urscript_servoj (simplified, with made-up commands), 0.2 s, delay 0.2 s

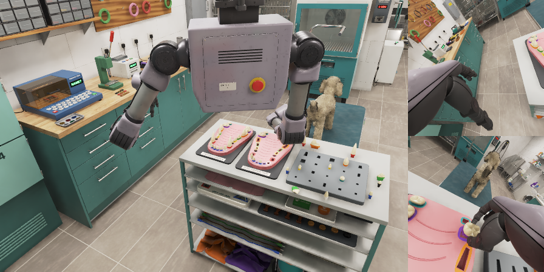R joints 3 1 74 -30 -52 57, 481 -349 74, 1 0 -100, 72 -69 1, 17, tips 15 23 124, 22 65 125, 5 44 63, -12 43 56, -28 40 51. L joints -6 35 124 25 -76 19, 445 380 298, 0 0 -100, -100 0 0, 96, tips 15 12 123, 26 -105 124, 5 -106 125, -16 -106 122, -40 -102 103. Torso joints 702. Base. Camera -872 98 922, 85 2 -52, -1 -100 -5
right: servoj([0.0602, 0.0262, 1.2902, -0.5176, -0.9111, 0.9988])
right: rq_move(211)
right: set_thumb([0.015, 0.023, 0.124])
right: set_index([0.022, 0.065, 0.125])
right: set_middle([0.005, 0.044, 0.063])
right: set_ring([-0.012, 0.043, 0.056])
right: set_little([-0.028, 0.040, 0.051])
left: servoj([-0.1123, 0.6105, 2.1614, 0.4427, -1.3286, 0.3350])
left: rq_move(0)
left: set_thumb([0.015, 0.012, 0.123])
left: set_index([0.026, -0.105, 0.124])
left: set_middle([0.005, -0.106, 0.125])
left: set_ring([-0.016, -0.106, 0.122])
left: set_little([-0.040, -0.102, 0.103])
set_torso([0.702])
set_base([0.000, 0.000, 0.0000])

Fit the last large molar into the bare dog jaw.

right: servoj([0.0715, 0.0301, 1.2698, -0.5079, -0.9183, 0.9773])
right: rq_move(251)
right: set_thumb([0.017, 0.040, 0.120])
right: set_index([0.021, 0.048, 0.119])
right: set_middle([0.005, 0.045, 0.063])
left: servoj([-0.1122, 0.6112, 2.1613, 0.4436, -1.3285, 0.3353])
